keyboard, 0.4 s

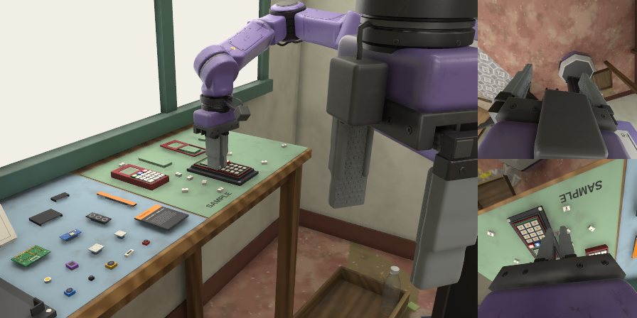R -46 377 920, 0 100 -1, -65 -1 -76, 13. L 103 156 270, 0 100 0, -29 0 96, 94. Base. Camera 432, 0 37 93, 100 -1 0

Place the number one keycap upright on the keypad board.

R> d8 f7 w26 q5 x3
